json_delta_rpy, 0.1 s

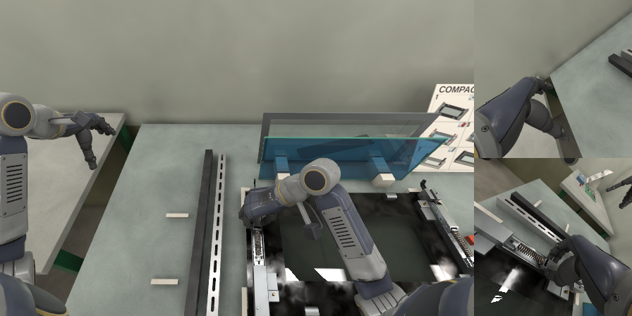R 333 -54 890, 0 1 -100, -1 100 1, 16, tips 15 30 124, 24 61 125, 6 61 125, -10 43 56, -22 42 51. L 480 357 1037, 0 0 -100, -100 0 0, 96, tips 15 12 123, 21 -106 124, 4 -106 125, -13 -107 122, -28 -104 102. Base. Head 0 51. Camera 109 1 1455, 62 0 -78, 0 -100 0

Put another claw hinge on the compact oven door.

{"right": {"position": {"x": 0.0, "y": 0.1, "z": 0.3}, "grip": 0.02, "thumb": {"thumb_x": -2.5, "thumb_y": -20.2, "thumb_z": 8.7}, "index": {"index_x": 1.7, "index_y": 9.9, "index_z": 4.0}, "middle": {"middle_x": 0.6, "middle_y": 9.7, "middle_z": 4.6}}}
